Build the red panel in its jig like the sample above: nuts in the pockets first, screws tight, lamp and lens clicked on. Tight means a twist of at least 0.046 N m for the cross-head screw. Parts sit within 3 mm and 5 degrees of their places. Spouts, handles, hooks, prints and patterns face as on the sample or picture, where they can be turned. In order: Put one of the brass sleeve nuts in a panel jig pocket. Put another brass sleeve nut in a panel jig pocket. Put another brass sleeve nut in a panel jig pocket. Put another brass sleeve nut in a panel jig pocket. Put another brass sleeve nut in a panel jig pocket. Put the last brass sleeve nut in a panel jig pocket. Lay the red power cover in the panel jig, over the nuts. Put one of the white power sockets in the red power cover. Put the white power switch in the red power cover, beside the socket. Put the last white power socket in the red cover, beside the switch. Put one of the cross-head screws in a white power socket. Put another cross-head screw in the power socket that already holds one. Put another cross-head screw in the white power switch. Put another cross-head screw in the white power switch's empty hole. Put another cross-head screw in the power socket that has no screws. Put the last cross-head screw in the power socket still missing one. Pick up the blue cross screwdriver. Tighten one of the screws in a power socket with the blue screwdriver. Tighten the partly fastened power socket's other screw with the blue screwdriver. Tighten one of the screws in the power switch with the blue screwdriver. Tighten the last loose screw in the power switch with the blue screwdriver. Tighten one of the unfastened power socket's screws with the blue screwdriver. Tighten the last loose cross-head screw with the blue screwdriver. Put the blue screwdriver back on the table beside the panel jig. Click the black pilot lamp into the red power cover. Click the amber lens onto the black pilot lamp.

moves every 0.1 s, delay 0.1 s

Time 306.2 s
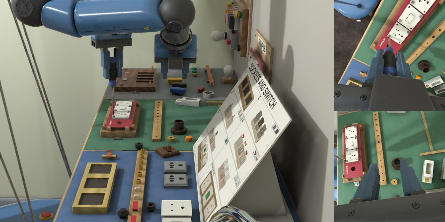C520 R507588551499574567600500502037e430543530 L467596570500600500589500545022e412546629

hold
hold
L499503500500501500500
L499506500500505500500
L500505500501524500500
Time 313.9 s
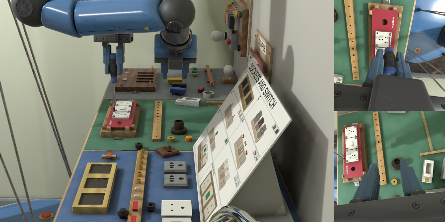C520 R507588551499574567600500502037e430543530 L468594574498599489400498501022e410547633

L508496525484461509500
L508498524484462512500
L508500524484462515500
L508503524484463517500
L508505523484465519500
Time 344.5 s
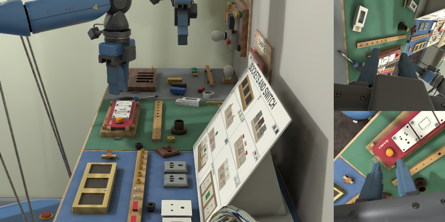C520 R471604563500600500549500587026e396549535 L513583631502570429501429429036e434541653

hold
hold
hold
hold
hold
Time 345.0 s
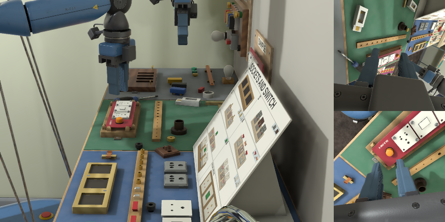C520 R471604563500600500549500587026e396549535 L513583631502570429501429429036e434541653

done
